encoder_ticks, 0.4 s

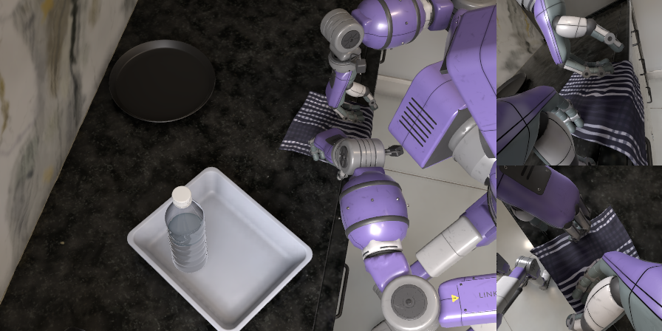R joints -46 34 81 137 95 -102 19, 82 -384 58, -60 44 -67, 67 -19 -72, 23, tips 15 28 125, 21 66 125, 4 67 126, -13 66 122. L joints 99 -22 -93 93 60 -61 19, 203 -326 16, -4 0 -100, 14 99 -1, 46, tips 15 -16 124, 21 -77 125, 4 -78 125, -13 -78 122. Torso joints 349. Camera 793 238 1259, -29 -45 -85, -85 52 2
1522,2434,2968,3605,3125,891,2263,23,15,28,125,21,66,125,4,67,126,-13,66,122,3177,1795,995,3107,2734,1357,2263,46,15,-16,124,21,-77,125,4,-78,125,-13,-78,122,349

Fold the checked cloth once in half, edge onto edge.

1594,2352,3007,3388,3389,920,1688,23,15,28,124,21,66,125,4,66,126,-13,65,122,3178,1794,995,3106,2735,1356,2262,47,15,-16,124,21,-78,125,4,-79,126,-13,-78,122,349
